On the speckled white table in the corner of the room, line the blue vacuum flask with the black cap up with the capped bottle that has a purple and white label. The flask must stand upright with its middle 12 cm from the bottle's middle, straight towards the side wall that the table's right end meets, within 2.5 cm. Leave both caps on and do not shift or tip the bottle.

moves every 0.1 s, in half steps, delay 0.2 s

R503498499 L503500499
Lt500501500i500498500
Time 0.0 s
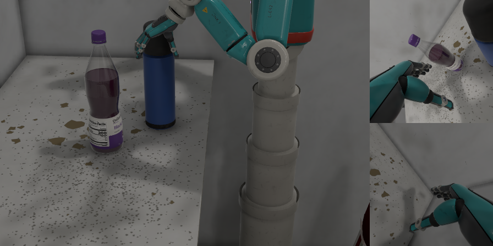C529 R464595632500600500400500507063t510492581i514569582m503570583r492570580l481569568e517578667 L487621553500600500600500493063t510508581i514431582m503430583r492430580l481431568e544616529

Lt500505498i500493497m500496498r500498499
Lt500511494i500488493m500490494r500493496l500496498
Lt499514491i500482488m500487492r500487492l499492494
Lt500512490i500489491m500488492r500486491l498488489
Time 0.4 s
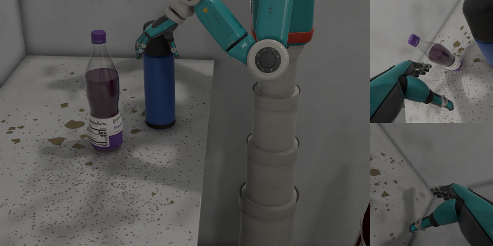C529 R464595632500600500400500507063t510492581i514569582m503570583r492570580l481569568e517578667 L487621553500600500600500493063t510509581i514429582m503429582r492429580l481431568e544616529

Li500492493m500491493r500491494l498488489
Li500496495r500494495
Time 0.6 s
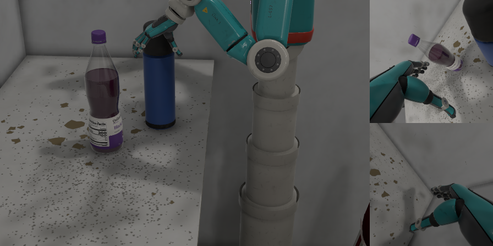C529 R464595632500600500400500507063t510492581i514569582m503570583r492570580l481569568e517578667 L487621553500600500600500493063t510518576i514420577m503422578r492423577l481429566e544616529

Li500498498m500497498
hold
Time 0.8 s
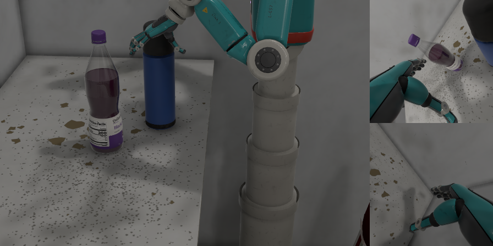C529 R464595632500600500400500507063t510492581i514569582m503570583r492570580l481569568e517578667 L487621553500600500600500493063t510523571i514414572m503415573r492415571l480421559e544616529

L503502502508498502500l500499499
L503508506520496502500
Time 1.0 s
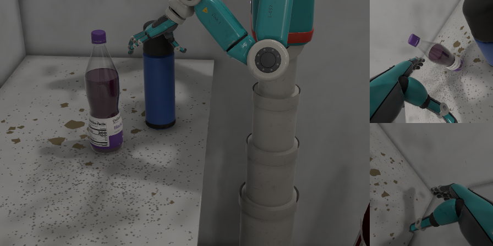C529 R464595632500600500400500507063t510492581i514569582m503570583r492570580l481569568e517578667 L487621553500600500600500493063t510524570i514412570m503413571r492413569l479417555e544616529

L506514510528494503500
L507518511533494503500
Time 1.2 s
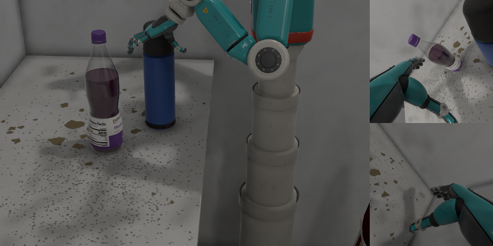C529 R464595632500600500400500507063t510492581i514569582m503570583r492570580l481569568e517578667 L487622553500600502600500493063t510524569i514412570m503412571r492412568l479417554e545616530

L506520513535492504500
L506520513536492505500
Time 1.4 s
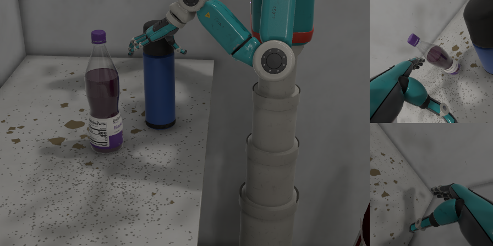C529 R464595632500600500400500507063t510492581i514569582m503570583r492570580l481569568e517578667 L488623554499599512600502495063t510524569i514412570m503412571r492412568l479417554e548617531

L508520514536492505500
L506520513537494504500
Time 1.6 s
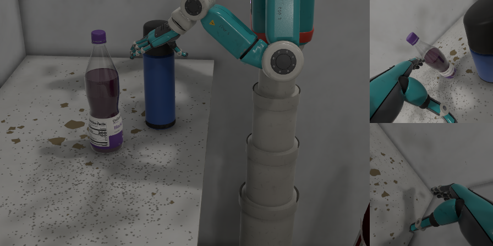C529 R464595632500600500400500507063t510492581i514569582m503570583r492570580l481569568e517578667 L488625556497597524600504498063t510524569i514412570m503412571r492412568l479417554e552617533

L506520513537494504500
L506520513535492504500
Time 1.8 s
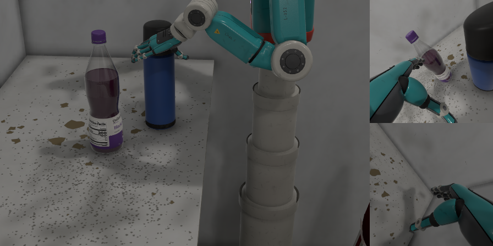C529 R464595632500600500400500507063t510492581i514569582m503570583r492570580l481569568e517578667 L489627558494593537600505502063t510524569i514412570m503412571r492412568l479417554e557618535

L508520514535492504500
L506520513536492505500e522494502
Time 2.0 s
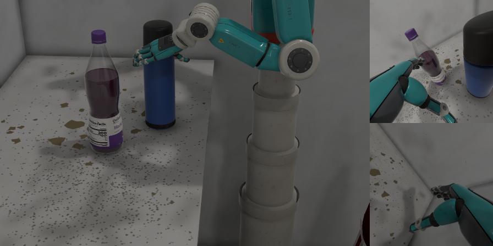C529 R464595632500600500400500507063t510492581i514569582m503570583r492570580l481569568e517578667 L489629560493587549600506505063t510524569i514412570m503412571r492412568l479417554e560618537

L506520513537492504500e519492495
L506522513536492503500
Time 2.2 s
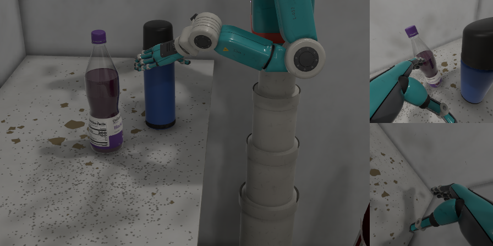C529 R464595632500600500400500507063t510492581i514569582m503570583r492570580l481569568e517578667 L489631562490580560599506509063t510524569i514412570m503412571r492412568l479417554e563618539

L508522514535492504500e512496500
R503500499 L508522514536494505500e509494489
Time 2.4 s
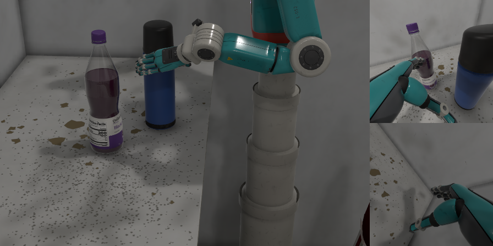C529 R464595632500600500400500507063t510492581i514569582m503570583r492570580l481569568e517578667 L490633563487571570599506512063t510524569i514412570m503412571r492412568l479417554e565617538

L508520514536494505500e503496490
L508522514536492503500
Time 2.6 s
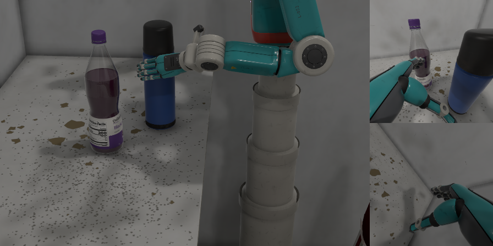C529 R464595632500600500400500507063t510492581i514569582m503570583r492570580l481569568e517578667 L490636565484561578599506516063t510524569i514412570m503412571r492412568l479417554e567616539

L507522516536492503500
L505522515537492504500e493508519
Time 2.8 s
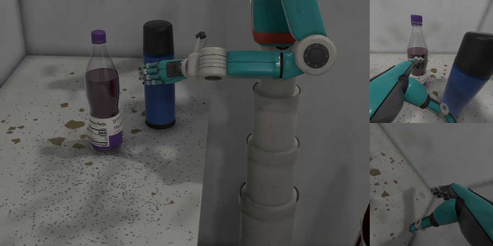C529 R464595632500600500400500507063t510492581i514569582m503570583r492570580l481569568e517578667 L491638567481550585598505519063t510524569i514412570m503412571r492412568l479417554e568615537

L505520515535492504500e492508518
L505516512528494503500e491508520
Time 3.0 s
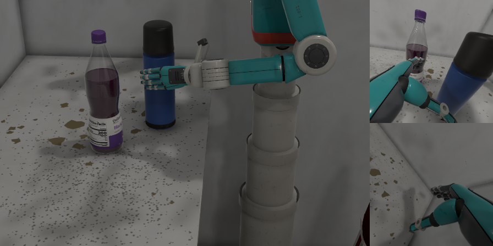C529 R464595632500600500400500507063t510492581i514569582m503570583r492570580l481569568e517578667 L491640569478538590597503522063t510524569i514412570m503412571r492412568l479417554e568616539

L505510508520496502500e493506517
Le494504506
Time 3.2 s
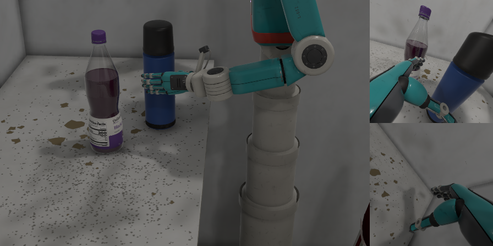C529 R464595632500600500400500507063t510492581i514569582m503570583r492570580l481569568e517578667 L492642570475526593597501526063t510524569i514412570m503412571r492412568l479417554e568617541

hold
hold
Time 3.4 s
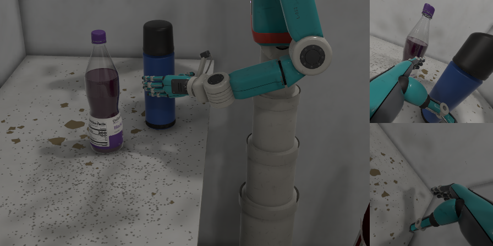C529 R464595632500600500400500507063t510492581i514569582m503570583r492570580l481569568e517578667 L492643571473518595596500527063t510524569i514412570m503412571r492412568l479417554e567617543

hold
hold
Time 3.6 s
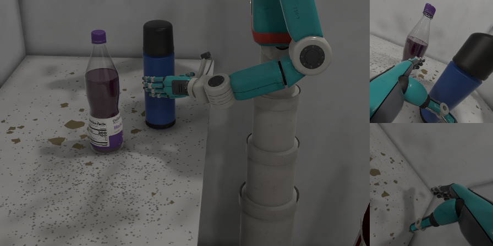C529 R464595632500600500400500507063t510492581i514569582m503570583r492570580l481569568e517578667 L492643571473518595596500527063t510524569i514412570m503412571r492412568l479417554e567617543

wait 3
L498498520501500503500e495502501
L491498543e486504504
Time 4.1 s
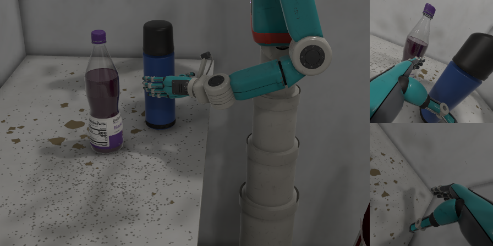C529 R464595632500600500400500507063t510492581i514569582m503570583r492570580l481569568e517578667 L492643571473518595596500527063t510524569i514412570m503412571r492412568l479417554e567617543

L486498559e479506504
L485498561t500498503i500505504m500505504r500505504l501504505e478508510
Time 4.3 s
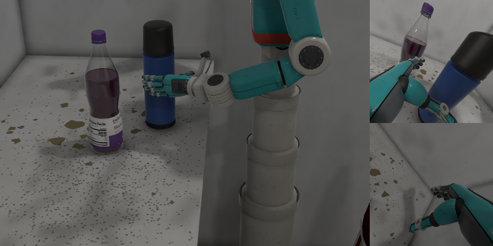C529 R464595632500600500400500507063t510492581i514569582m503570583r492570580l481569568e517578667 L491643574473517595596501527063t510524569i514412570m503412571r492412568l479417554e567617543

L488498551t500495505i500503502m500502501e482508515
L492498537t500484510i500510505m500506502
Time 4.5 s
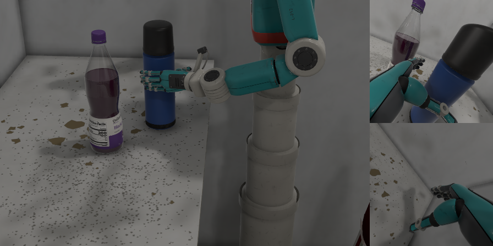C529 R464595632500600500400500507063t510492581i514569582m503570583r492570580l481569568e517578667 L489643581473517595596501527063t510524569i514412570m503412571r492412568l479417554e565618544

L496500523t500497502i500502501m500501500
L497500512t500490505i500508504m500505502r500503502l501502502
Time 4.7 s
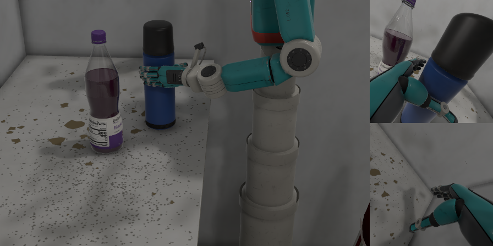C529 R464595632500600500400500507063t510492581i514569582m503570583r492570580l481569568e517578667 L488643586473517595596501527063t510521573i514416573m503415573r492416572l480420558e563619546

L499498506t500508495i500500501m500503503
L500498504t500502500m500501502
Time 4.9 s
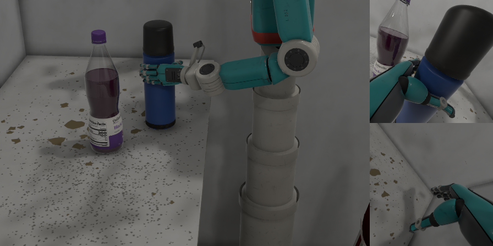C529 R464595632500600500400500507063t510492581i514569582m503570583r492570580l481569568e517578667 L488643588473517595596501527063t510515577i514419574m503417573r492417572l480421559e562619547

Lt501486505i500507503m500503502
Lt500501500i500499500m500501501
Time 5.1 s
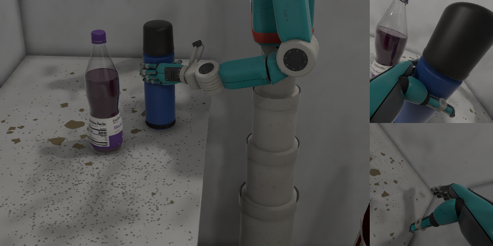C529 R464595632500600500400500507063t510492581i514569582m503570583r492570580l481569568e517578667 L487643589473517595596501527063t510517576i514421576m503420575r492419574l481422560e562619547

Lt500498500i500502501m500502500r500505503l500504504
hold
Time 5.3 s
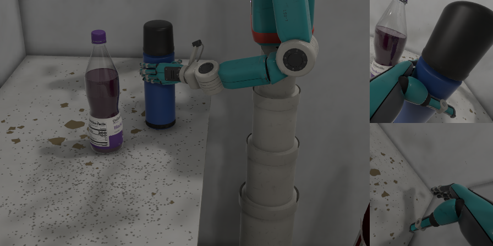C529 R464595632500600500400500507063t510492581i514569582m503570583r492570580l481569568e517578667 L487643589473517595596501527063t510511579i514423577m503420576r492419574l481422560e562619548

Lt500497501i500505502m500502501r500506504l500506504
Li500504502m500502502
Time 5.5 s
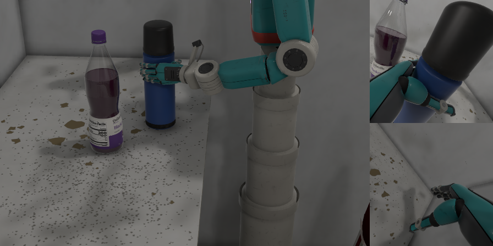C529 R464595632500600500400500507063t510492581i514569582m503570583r492570580l481569568e517578667 L487643589473517595596501527063t510514578i514422577m503421576r492422575l481424562e562619548

Lt500497501m500502502r500503502l500502501
Lt500496502i500504502m500503502r500503501l500501501
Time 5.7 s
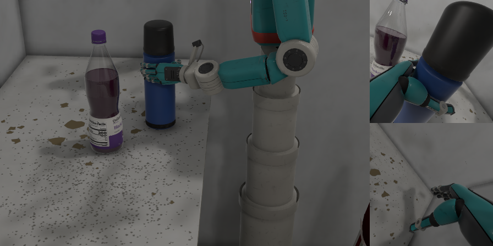C529 R464595632500600500400500507063t510492581i514569582m503570583r492570580l481569568e517578667 L487643589473517595596501527063t510512578i514424577m503422577r492424577l481428565e562619548

Lt500494502i500505502m500503501r500503501l500501502
Lt500493502i500506502m500504501r500503502l500502502
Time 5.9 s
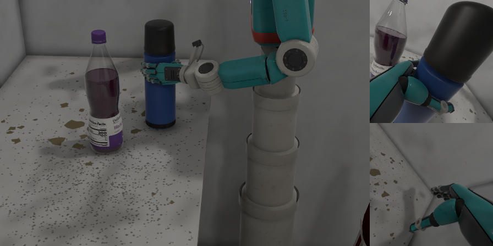C529 R464595632500600500400500507063t510492581i514569582m503570583r492570580l481569568e517578667 L487643589473517595596501527063t510510579i514425578m503423578r492426578l481429565e562619548

Lt500491502i500507503m500504502r500504502l500503502
Lt500491502i499507503m500504502r500503501
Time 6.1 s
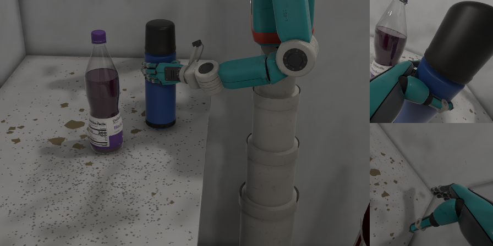C529 R464595632500600500400500507063t510492581i514569582m503570583r492570580l481569568e517578667 L487643589473517595596501527063t510507580i514427579m503425579r492427579l481429566e562619548

Lt500488502i499508503m500504502r500505501
Lt500485502i499510503m500504502r500504501l500499499
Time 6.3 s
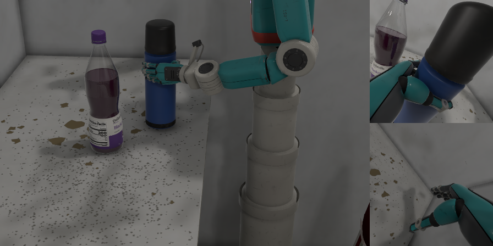C529 R464595632500600500400500507063t510492581i514569582m503570583r492570580l481569568e517578667 L487643589473517595596501527063t510507581i514428580m503427580r492428580l481431567e562619548

Lt501483502i499511503m500505501r500503501
Lt501481501i499512503m500505501
Lt501479502i499513504m500506501r500504501
Lt501478501i499514503
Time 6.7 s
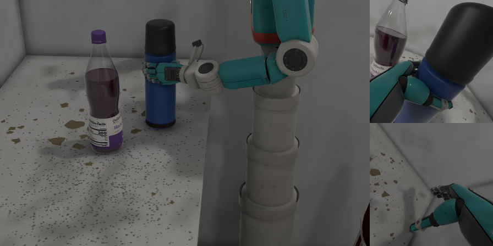C529 R464595632500600500400500507063t510492581i514569582m503570583r492570580l481569568e517578667 L487643589473517595596501527063t510506581i514429580m503428581r492428580l481430567e562619548

Lt501476501i499515504m500507501r500505501
Lt501474501i499516504r500504501
Lt501473500
L503492499t501471500i499519504m500507501
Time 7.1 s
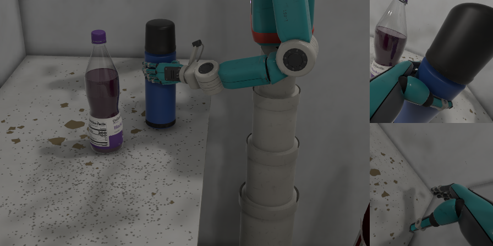C529 R464595632500600500400500507063t510492581i514569582m503570583r492570580l481569568e517578667 L487643589473517595596501527063t510506581i514428581m503429581r492429580l481430566e562619548

L503482499t501470499i499520504m500508501r500505501
L502470497t502469499i500521504
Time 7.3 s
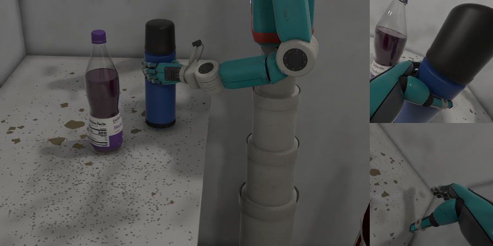C529 R464595632500600500400500507063t510492581i514569582m503570583r492570580l481569568e517578667 L487642589473517595596501527063t510506581i514427581m503429581r492428580l481430566e562619548

L502464497t503467498i500522504m501509501
L504474498
